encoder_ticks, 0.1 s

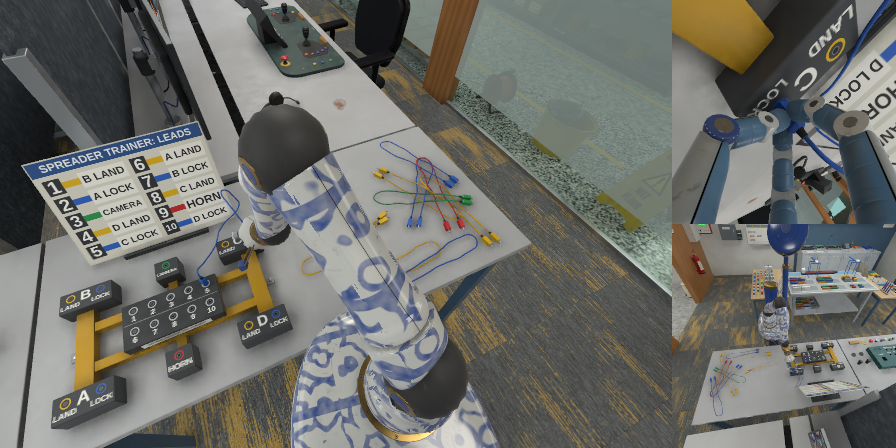R joints -32 41 -5 122 -10 -22 10, 526 261 870, 54 33 -77, 67 39 63, 2, tips 0 -3 143, 12 4 146, -11 5 146. Torso joints 570. Base. Camera 9 134 1584, 57 -13 -81, -23 -97 0
1679,2510,1994,3439,1929,1793,2165,2,0,-3,143,12,4,146,-11,5,146,570,0,0,2048

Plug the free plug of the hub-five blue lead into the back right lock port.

1682,2513,1997,3432,1927,1802,2167,9,0,8,136,-12,-8,130,13,-8,129,569,0,0,2048
